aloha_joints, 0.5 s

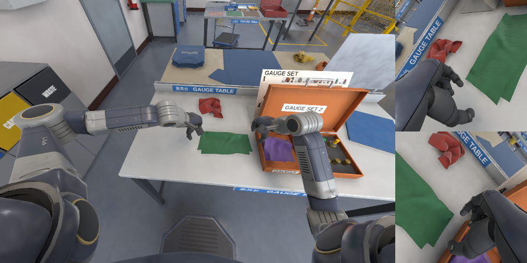R joints 55 38 -57 106 37 -85 2, 505 -230 96, 0 0 -100, 96 28 0, 32, tips 15 16 124, 15 82 125, 6 43 75, -10 40 66, -22 39 60. L joints 38 82 -98 105 54 -57 47, 489 54 100, 0 1 -100, -86 50 0, 29, tips 15 -16 125, 15 -75 126, 6 -44 75, -10 -40 66, -22 -39 60. Torso joints 552. Base. Head 5 52. Camera 108 6 606, 61 5 -79, 9 -100 0
[0.661, 1.434, -1.708, 1.833, 0.939, -0.992, 0.819, 0.30, 0.015, -0.016, 0.125, 0.015, -0.075, 0.126, 0.006, -0.044, 0.075, -0.010, -0.040, 0.066, -0.022, -0.039, 0.060, 0.956, 0.666, -0.993, 1.843, 0.639, -1.488, 0.033, 0.33, 0.015, 0.016, 0.124, 0.015, 0.082, 0.125, 0.006, 0.043, 0.075, -0.010, 0.040, 0.066, -0.022, 0.039, 0.060, 0.552, 0.000, 0.000, 0.000, 0.088, 0.908]

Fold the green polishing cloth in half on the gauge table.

[0.658, 1.440, -1.736, 1.792, 1.118, -0.842, 0.478, 0.15, 0.015, -0.023, 0.124, 0.015, -0.070, 0.126, 0.007, -0.043, 0.074, -0.010, -0.040, 0.065, -0.021, -0.039, 0.060, 0.962, 0.596, -1.031, 1.860, 0.510, -1.467, 0.112, 0.13, 0.015, 0.025, 0.124, 0.015, 0.069, 0.125, 0.007, 0.043, 0.074, -0.009, 0.040, 0.066, -0.021, 0.039, 0.060, 0.552, 0.000, 0.000, 0.000, 0.088, 0.908]
